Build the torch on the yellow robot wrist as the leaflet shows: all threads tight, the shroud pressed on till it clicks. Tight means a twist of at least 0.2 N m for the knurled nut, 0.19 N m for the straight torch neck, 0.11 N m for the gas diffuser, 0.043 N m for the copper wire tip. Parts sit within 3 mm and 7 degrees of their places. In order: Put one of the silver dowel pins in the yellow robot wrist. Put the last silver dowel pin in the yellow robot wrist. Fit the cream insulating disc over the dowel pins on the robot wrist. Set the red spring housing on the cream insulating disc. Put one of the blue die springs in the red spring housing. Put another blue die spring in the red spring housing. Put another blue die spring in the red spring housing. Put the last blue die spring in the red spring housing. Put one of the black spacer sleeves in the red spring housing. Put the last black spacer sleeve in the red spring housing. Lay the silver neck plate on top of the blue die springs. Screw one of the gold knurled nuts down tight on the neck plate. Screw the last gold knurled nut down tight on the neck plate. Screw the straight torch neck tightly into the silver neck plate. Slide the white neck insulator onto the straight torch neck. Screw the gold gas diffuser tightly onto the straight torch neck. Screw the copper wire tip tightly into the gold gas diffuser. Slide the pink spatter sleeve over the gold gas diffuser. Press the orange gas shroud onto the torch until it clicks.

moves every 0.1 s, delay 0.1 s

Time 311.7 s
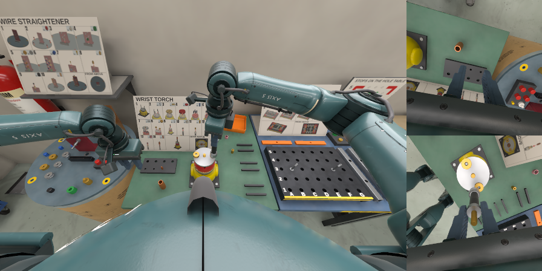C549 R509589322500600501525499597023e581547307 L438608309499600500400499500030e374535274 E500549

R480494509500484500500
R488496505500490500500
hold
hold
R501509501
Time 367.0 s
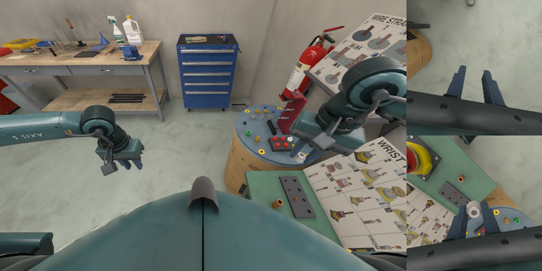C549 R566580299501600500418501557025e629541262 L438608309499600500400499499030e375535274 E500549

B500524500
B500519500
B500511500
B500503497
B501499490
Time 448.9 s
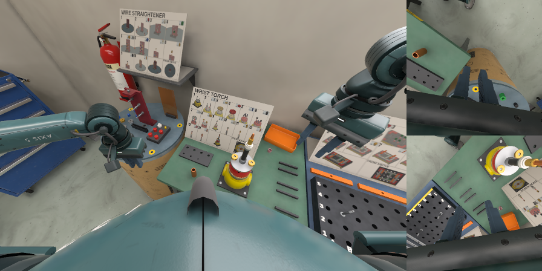C549 R568570300500600501439499579038e629532260 L440608310499600500400499501016e375543274 E500549

B497496568
B497496562
B497496554
B498497545
B499498535
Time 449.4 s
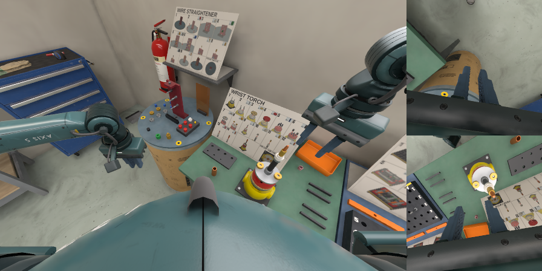C549 R568570300500600501439499579038e629532260 L440608310499600500400499501016e375543274 E500549

B499498525
B499499514
B499500506
B499500509
B499499520
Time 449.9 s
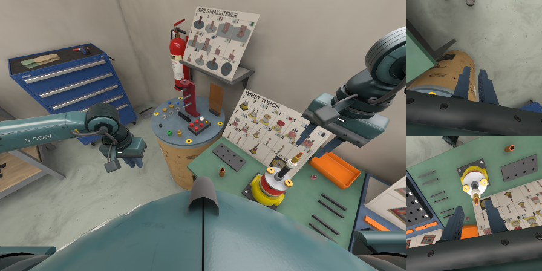C549 R568570300500600501439499579038e629532260 L440608310499600500400499501016e375543274 E500549

B498499532
B497498542
B497498552
B497498560
B496497566
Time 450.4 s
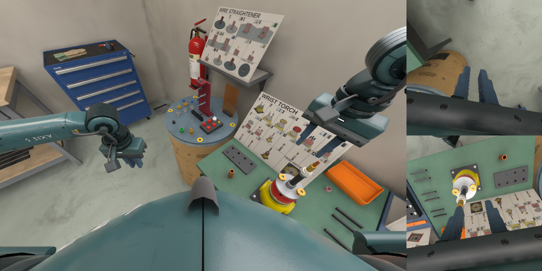C549 R568570300500600501439499579038e629532260 L440608310499600500400499501016e375543275 E500549

B495497571
B495497575
B495497576
B495497576
B496497574
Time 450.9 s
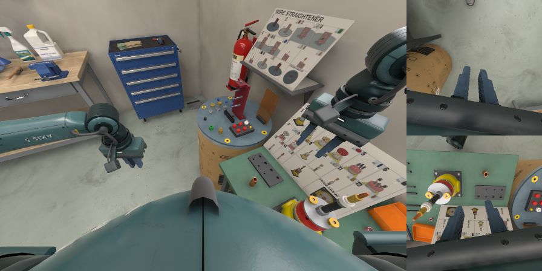C549 R568570300500600501439499579038e629532260 L440608310499600500400499501016e375543274 E500549

B496497571
B496497566
B496498559
B497498550
B497498542
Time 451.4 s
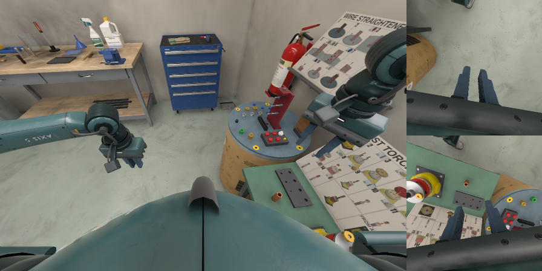C549 R568570300500600501439499579038e629532260 L440608310499600500400499501016e375543274 E500549

B498499532
B499499520
B499499509
B500496502
B500489499
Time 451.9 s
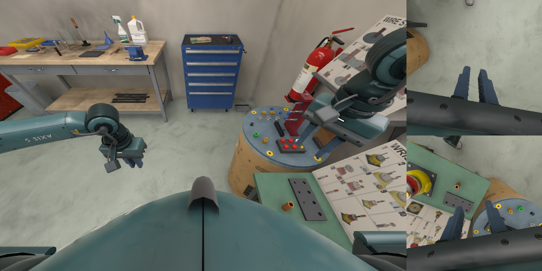C549 R568570300500600501439499579038e629532260 L440608310499600500400499501016e375543274 E500549

B500481499
B500476500
B500477500
B500482500
B500491500
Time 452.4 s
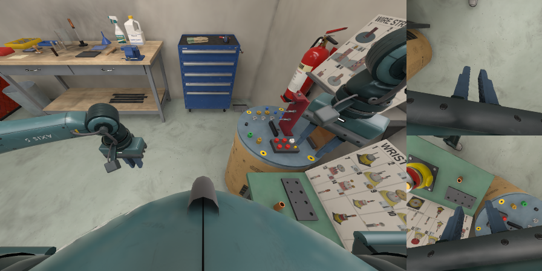C549 R568570300500600501439499579038e629532260 L440608310499600500400499501016e374543274 E500549

hold
hold
hold
hold
hold
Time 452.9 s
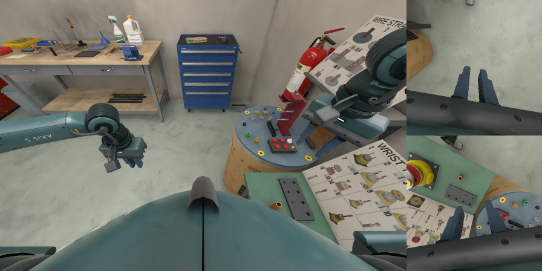C549 R568570300500600501439499579038e630532260 L440608310499600500400499501016e375543275 E500549

hold
R512501489500508500500
R525502479500516500500
R530503475500518500500
R529503475500518500500
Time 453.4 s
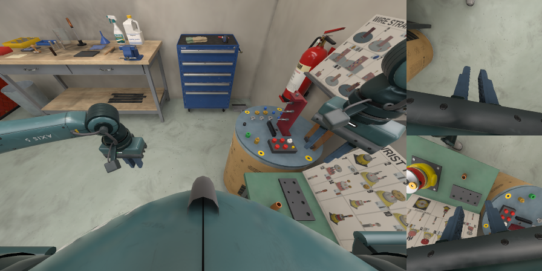C549 R573571296500600501449499586038e632533251 L440608310499600500400499501016e375543274 E500549

R528503475500518500500
R529503475499518500500
R529503475499518500500
R529503476500518500500
R529503476500518500500e489505451
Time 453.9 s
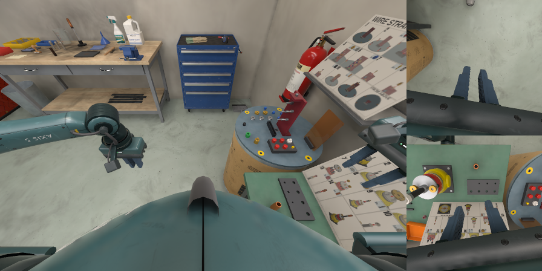C549 R589572282500600501481499598038e633535222 L440608310499600500400499501016e375543274 E500549

R529503476500518500500e485506453
R528502476500518500500e482499455
R529502476499518500500e480493457
R529503476499518500500e478488460
R529503475500518500500e475487464
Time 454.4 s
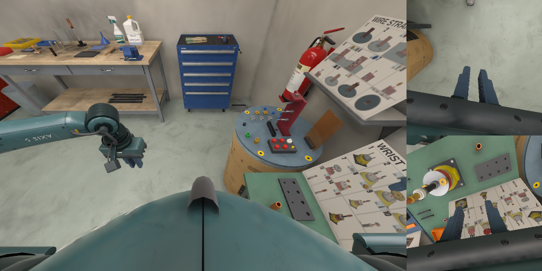C549 R605574268500600501516499599038e624535196 L440608310499600500400499501016e375543275 E500549

R529502476500518500500e477493468
R529502476500518500500e480500476
R529503476500518500500
R529503476500518500500
R529503475500518500500
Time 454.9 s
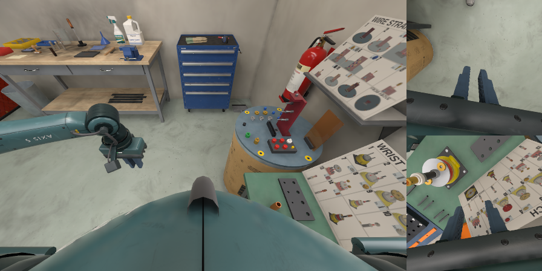C549 R621576254500600501549499587038e611532180 L440608310499600500400499501016e375543274 E500549

R529503475499518500500
R529503476499518499500e489502490
R528503476500518499500
R529502476500519500500
R529502475500519500500e495501497
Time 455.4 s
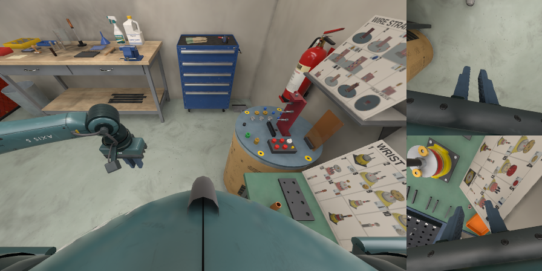C549 R637578240500600501576499565038e604533173 L440608310499600500400499501016e375543274 E500549

R529503476500518500500e497511497
R529503476500518500500e500513499
R529503476500518500500e501505500
R529503475499518500500e501501501
R528502476499518500500
